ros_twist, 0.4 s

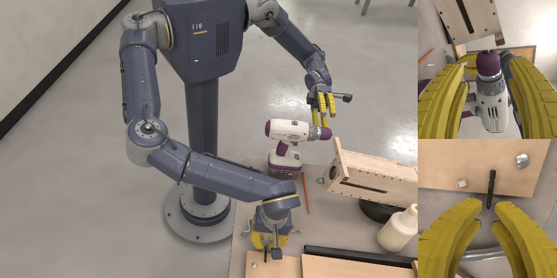R 699 -127 23, 0 0 -100, -58 -81 0, 14. L 499 219 197, 81 -58 -4, 3 -3 100, 57. Camera 989 -453 852, -64 31 -70, 45 89 -1

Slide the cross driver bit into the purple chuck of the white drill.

right_twist: {linear: {x: -0.002, y: 0.000, z: -0.020}, angular: {x: 0.00, y: 0.00, z: 0.00}}
right_gripper: {position: 0.013}
left_twist: {linear: {x: 0.000, y: 0.000, z: 0.000}, angular: {x: 0.00, y: 0.00, z: 0.00}}
left_gripper: {position: 0.056}
